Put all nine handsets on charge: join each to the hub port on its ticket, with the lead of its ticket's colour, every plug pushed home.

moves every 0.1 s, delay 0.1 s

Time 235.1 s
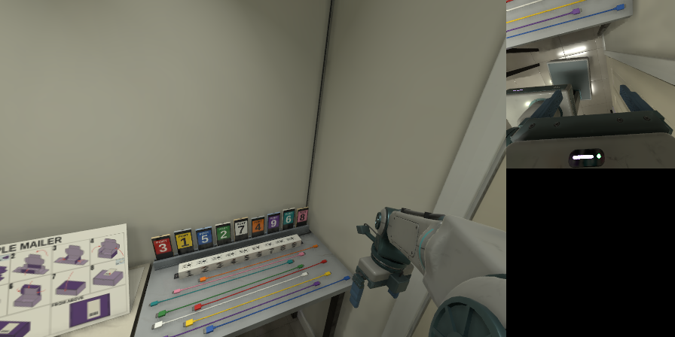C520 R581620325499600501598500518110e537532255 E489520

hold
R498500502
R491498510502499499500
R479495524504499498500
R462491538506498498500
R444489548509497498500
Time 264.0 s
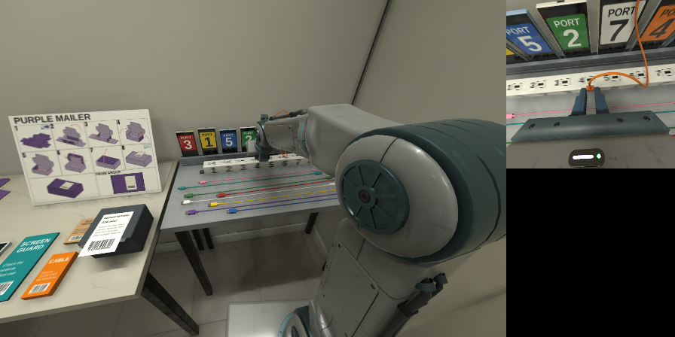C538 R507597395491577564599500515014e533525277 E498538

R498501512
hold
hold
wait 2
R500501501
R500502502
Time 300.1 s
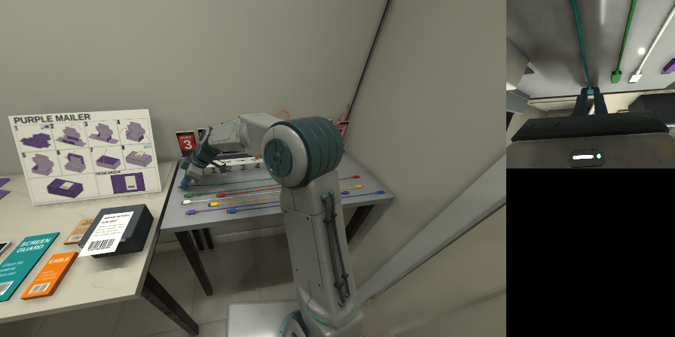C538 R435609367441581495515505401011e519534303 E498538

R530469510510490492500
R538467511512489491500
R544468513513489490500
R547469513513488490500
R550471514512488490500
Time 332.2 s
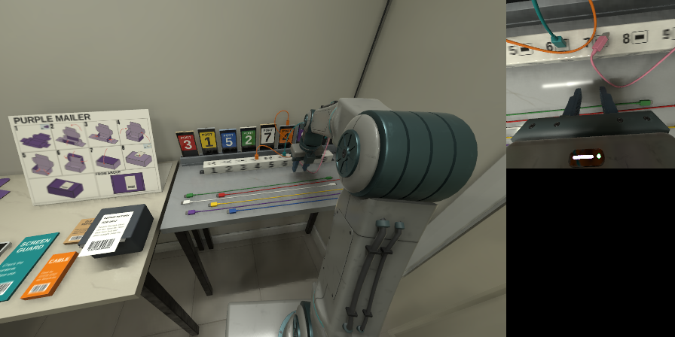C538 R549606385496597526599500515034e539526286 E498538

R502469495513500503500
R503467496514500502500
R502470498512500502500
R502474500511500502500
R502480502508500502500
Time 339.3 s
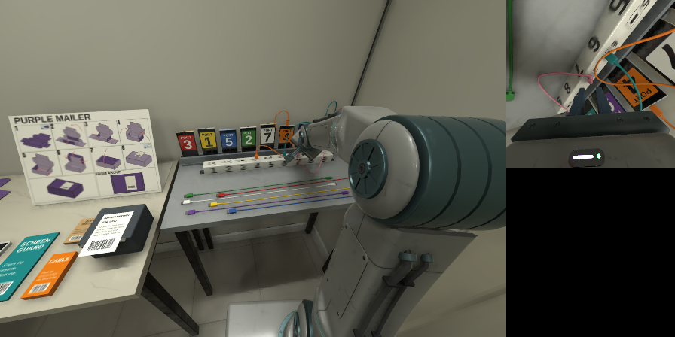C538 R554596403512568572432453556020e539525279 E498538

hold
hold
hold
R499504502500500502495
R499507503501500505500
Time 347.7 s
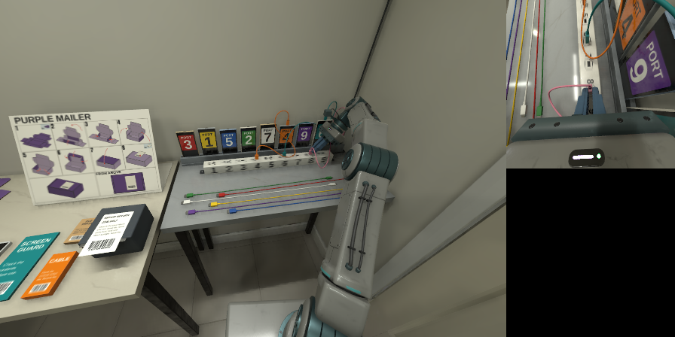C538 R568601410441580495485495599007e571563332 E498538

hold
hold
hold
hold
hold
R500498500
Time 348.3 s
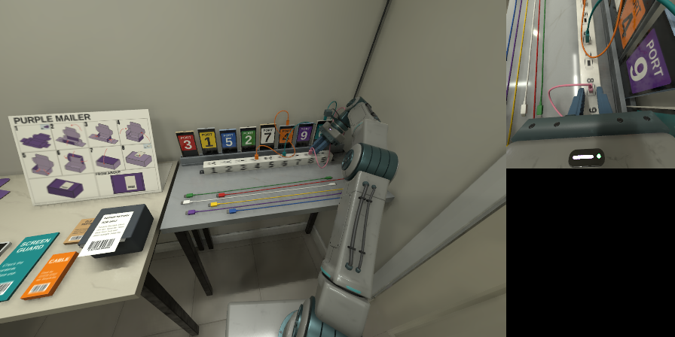C538 R568601410441581496485495599022e571563332 E498538

R503492499
R507484498500501500500
R511474495500503500500
R511468492500506500500
R508471489499511499500
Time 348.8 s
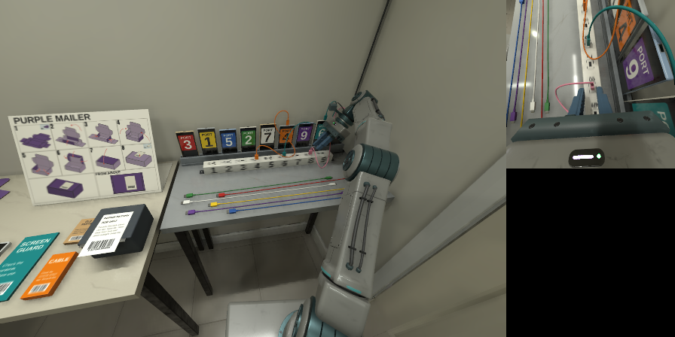C538 R572592408441581498489495599022e572563331 E498538

R504479486498516499500
R501487483498519499500
R500491483498520499500
R499494483498519498500
R500496484498519498500
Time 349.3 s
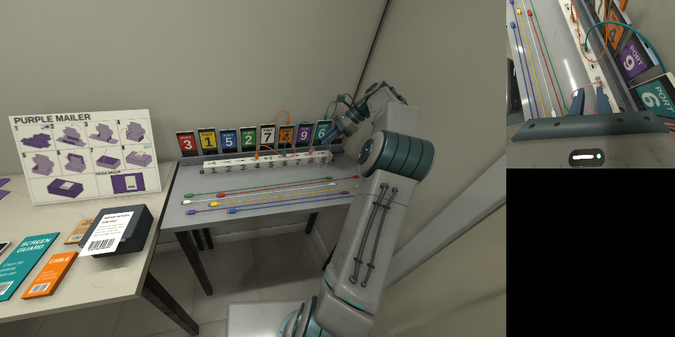C538 R572585401444582514521498598022e567545314 E498538

R500496484498519499500
R499497484498520499500
R499499484498520499500
R498499483499519498500
R499500484498519498500
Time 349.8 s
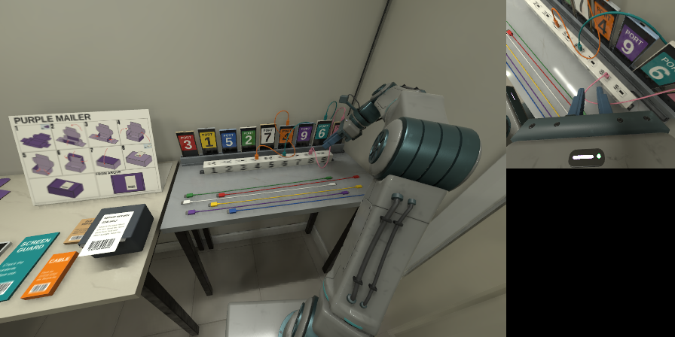C538 R572584392453583529553500585022e558533298 E498538

R497500484498519498500
R498500484498520499500
R498500484498520499500
R498501484498519499500
R498502485498519498500
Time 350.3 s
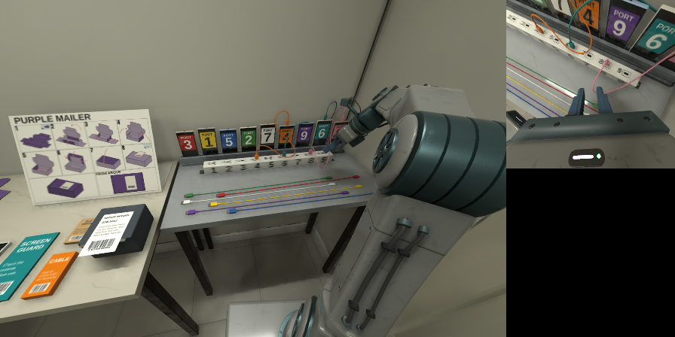C538 R571584384467585541578501562022e549527284 E498538

R497502484498519498500
R497501484498519498500
R497502484498519499500
R498502485498519499500
R498502487498517499500
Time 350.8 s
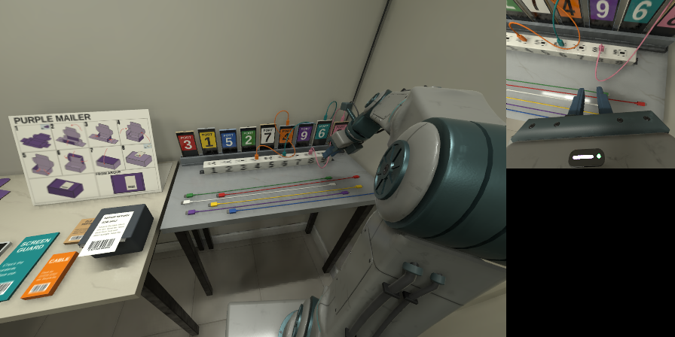C538 R570585376484587546595500532022e541524272 E498538

R498501489499514499500
R498501492499510499500
R499501494499507499500
R499501497499504500500
R500500498500502500500
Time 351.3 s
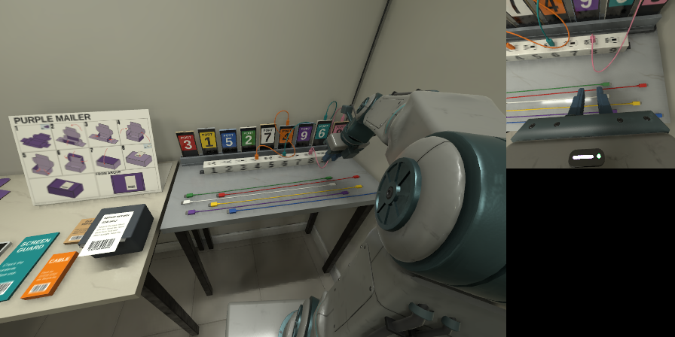C538 R569586373493588547599500515022e538524266 E498538

hold
hold
hold
R500501500499497498503
R500501500497495496500
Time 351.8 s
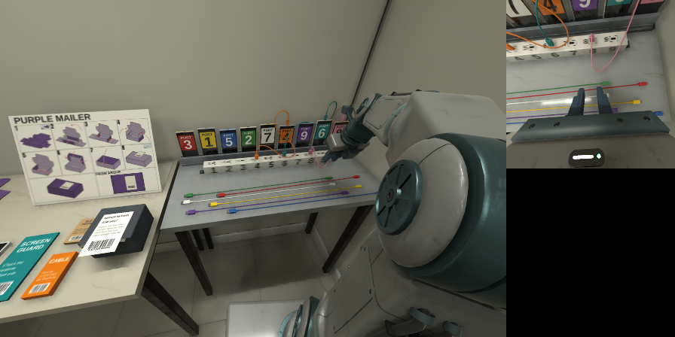C538 R569586372493588547599499516025e538524266 E498538

R500501500496492494500
R501501499495491493500
R501502499494489492500
R501503499493487491500
R501503499492486490500
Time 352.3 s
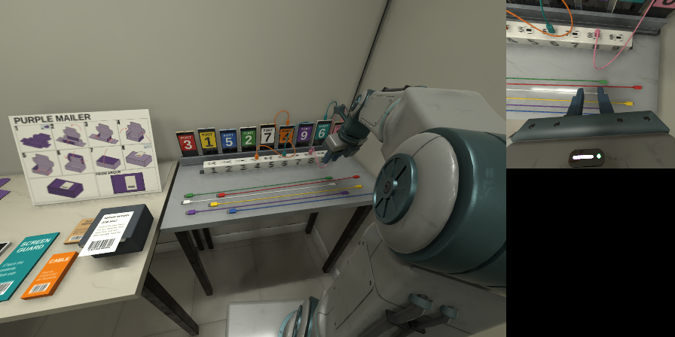C538 R569587372498593537594489534025e539524269 E498538

R501502499492486489500
R501503499492485489500
R501503499492485489500
R501503499493486489500
R501503499493486489500
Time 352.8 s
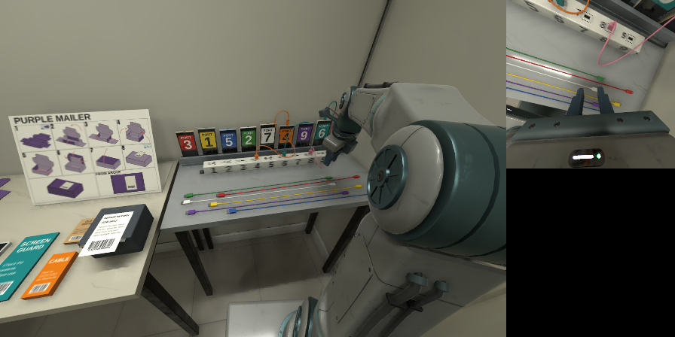C538 R570588371508597525579479558025e540524274 E498538

R501503499492486489500
R501503499492486490500
R501503499492486490500
R502503498493486489500
R502504499493486489500
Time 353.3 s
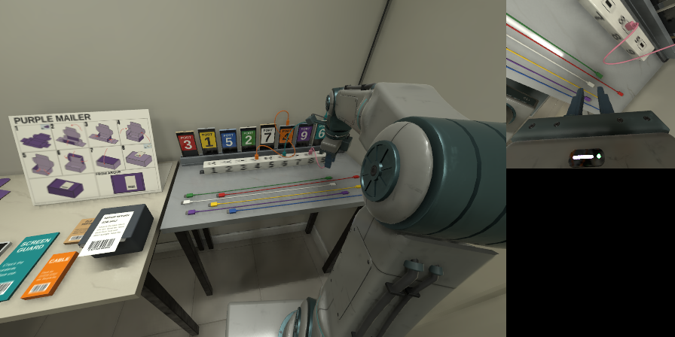C538 R571590371521597515557475578025e540525277 E498538

R501504499492485489500
R501505500492485489500
R501505499492486489500
R501505499493486490500
R502505499493486490500
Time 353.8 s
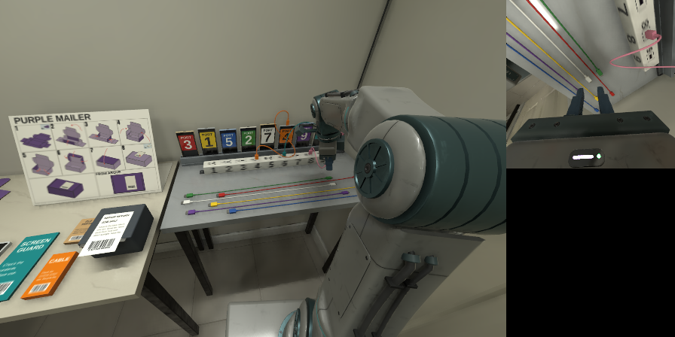C538 R571592370536593509531479593025e540525279 E498538

R502506500493486489500
R502508500492486489500
R502509500492485489500
R503511500492486489500
R504516503493486489500
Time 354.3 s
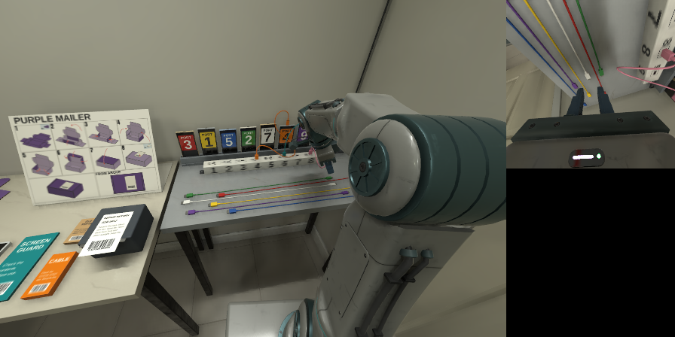C538 R573596370551586508503489599025e539525281 E498538

R504521507493487490500
R505523511494488492500
R504522516495491494500
R503518518497494496500
R501512517499497498500
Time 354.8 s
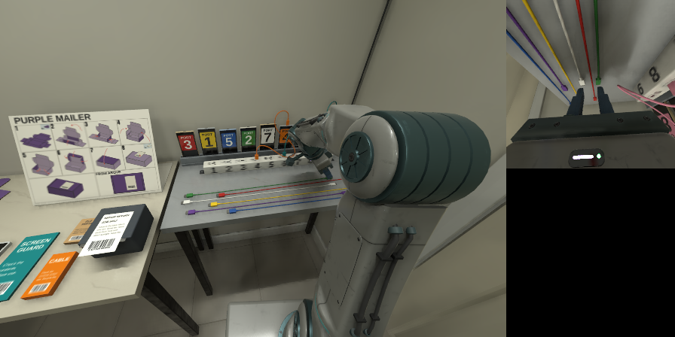C538 R575607376560579510484500599025e540528290 E498538

R501505510500499499500
R501501504
hold
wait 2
R508505501500501500494
R515510503501502500500
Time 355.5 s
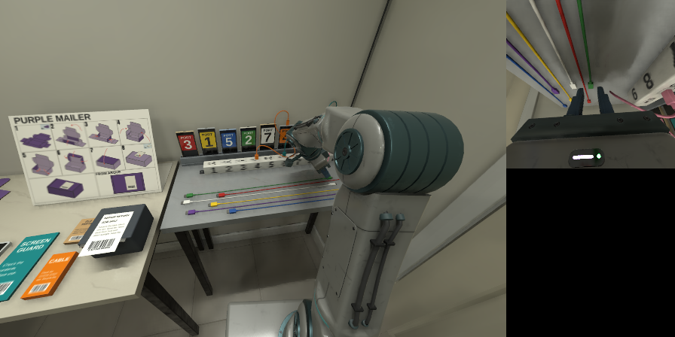C538 R575608379561579510483500599025e541529293 E498538

R515511503
R508508501
R503506500
R501506500
R500504501
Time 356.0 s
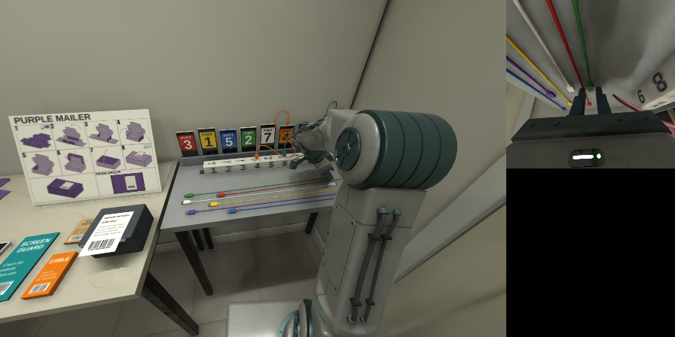C538 R580613380561579510485499599019e542529296 E498538

R500502500
hold
R500502500500500500481
hold
hold
R500502501
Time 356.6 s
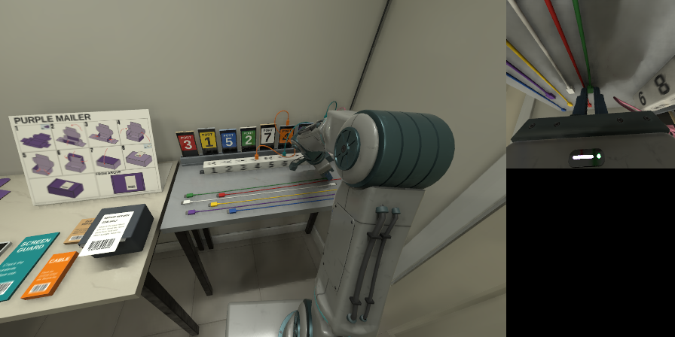C538 R580613380562578510485500599011e542530296 E498538

hold
hold
R499494501502502503500
R497486501503504505500
R494477502505506507500
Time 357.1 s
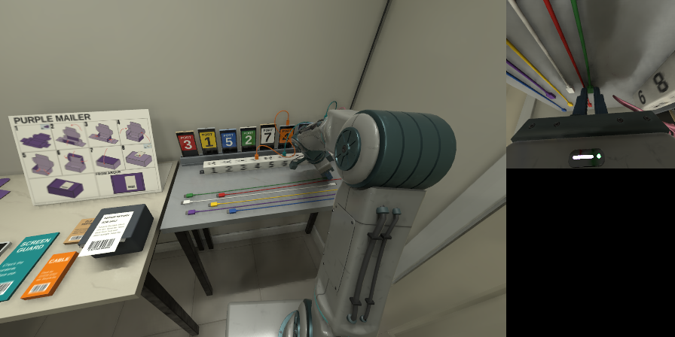C538 R580611380559580510488497599011e542529295 E498538

R490474502506507508500
R486471503508509511500
R482470504509510512500
R478471504509511513500
R476474505509512513500
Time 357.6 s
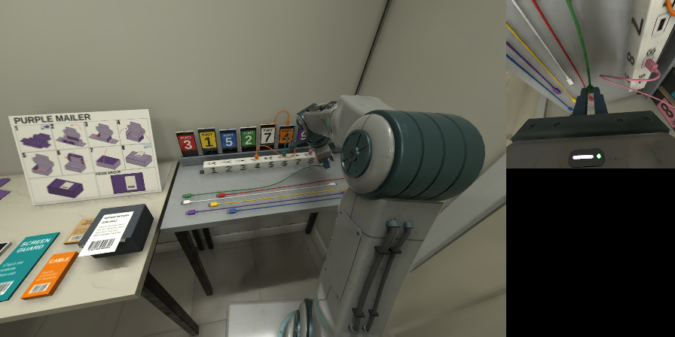C538 R572597382545588513505483598011e541527289 E498538

R474475505509512513500
R473476505509511513500
R472477506509511514500
R472478506509511514500
R471479506509511513500
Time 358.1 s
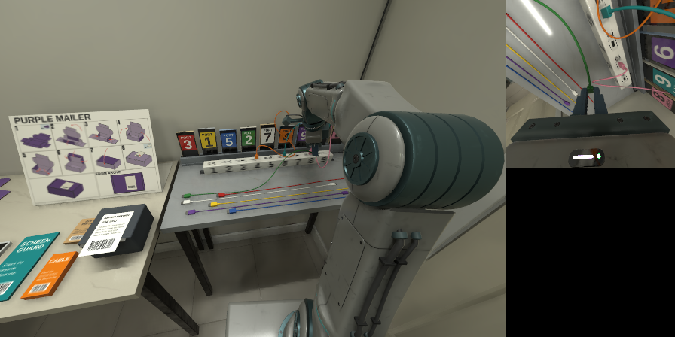C538 R558585385527594521530471591011e540526285 E498538

R470480505510511513500
R470481506510511513500
R470480506509512513500
R469481506509511513500
R469482506509511514500
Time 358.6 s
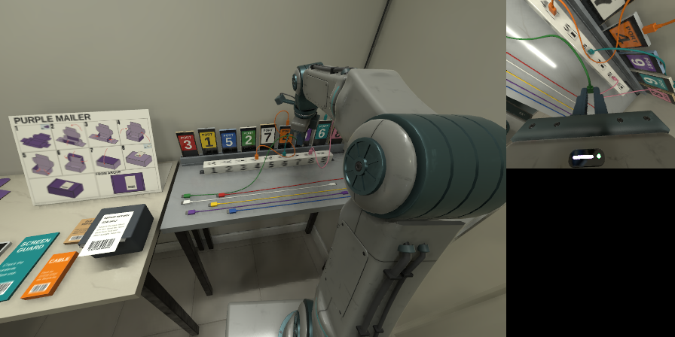C538 R543575388512594533554466577011e538525281 E498538

R469482506510511514500
R469482507510511513500
R468483506509511513500
R469483507509511513500
R469483507510511513500
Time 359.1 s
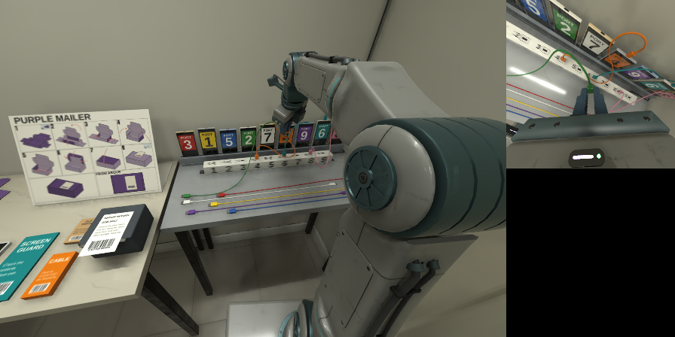C538 R527566391498588547575470559011e537525277 E498538

R469484507510511513500
R469486508509511514500
R470486509509511514500
R471487509510511513500
R470489510510511513500
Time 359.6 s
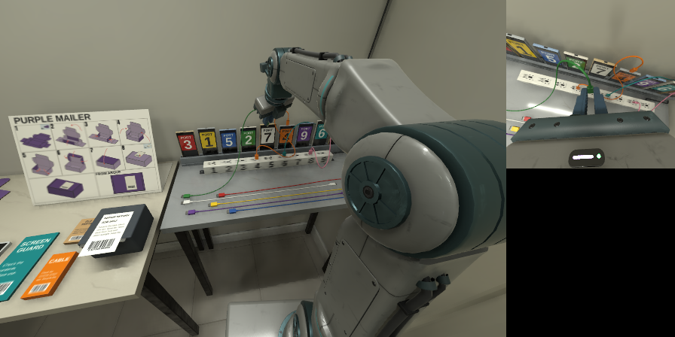C538 R512558395490577563591481538011e535524274 E498538

R471493512510512513500
R474498516509511513500
R479510522508510512500
R485522529507508510500
R490527532505506507500
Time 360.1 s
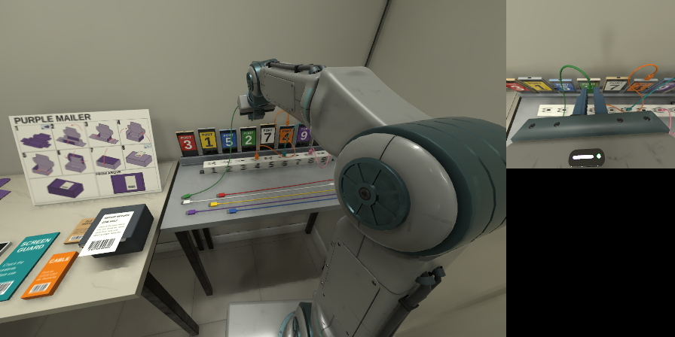C538 R500561405488564575598497519011e534525278 E498538

R493522530504504504500
R495515525502502502500
R497509520
R499504511
R500502504
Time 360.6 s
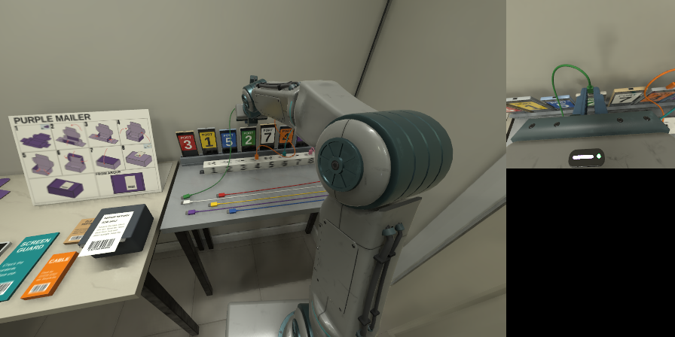C538 R497568417488562578599500515011e533527289 E498538

hold
hold
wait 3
R500501500
R500503500501500500500
R500504500
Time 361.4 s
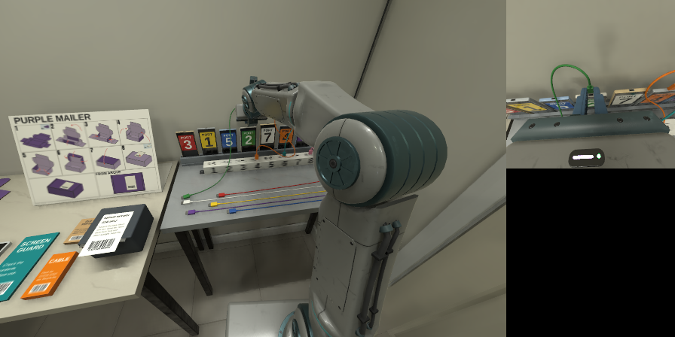C538 R497568417488561578599500515011e533527289 E498538

R500504499
R499505499
R499505500
R500506501
R500507501499500499500
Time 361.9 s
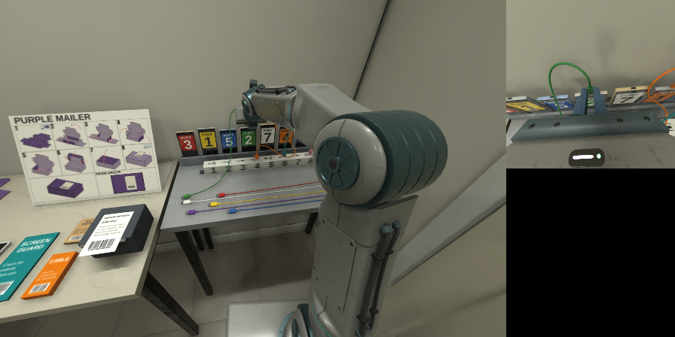C538 R497570417488560579599500515011e533527289 E498538

R500508502
R500510502
R500512502498500500500
R500513503497500500500
R500515503
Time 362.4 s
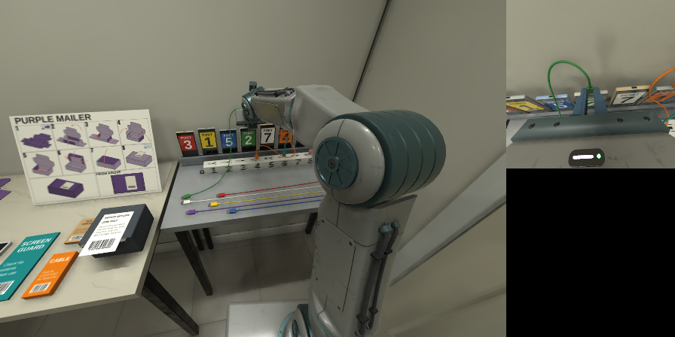C538 R497572417488560579599500515011e533527290 E498538

R500514503
R500516503496500499500
R500518503
R500501502500500500500
hold
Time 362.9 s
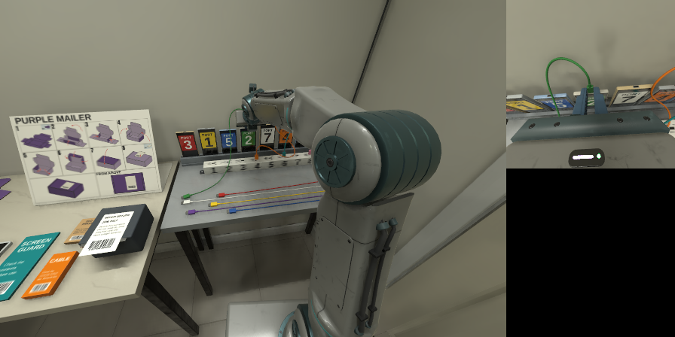C538 R497573417488560579599500515011e533527290 E498538

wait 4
R500499500
hold
R500499499
hold
hold
R500499500500500500517
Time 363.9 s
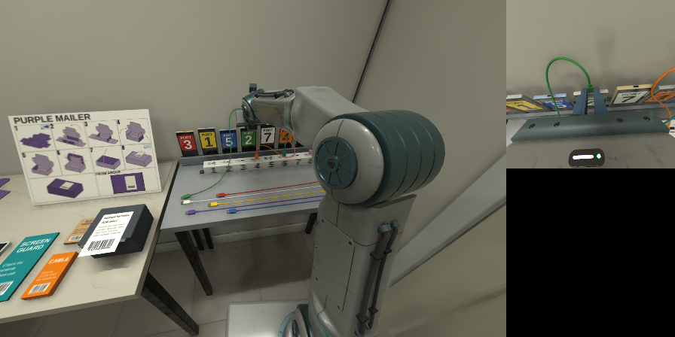C538 R497573417488560579599500515011e533527289 E498538

hold
hold
hold
R501499495
R502496487499501501500
R504493477496502502500
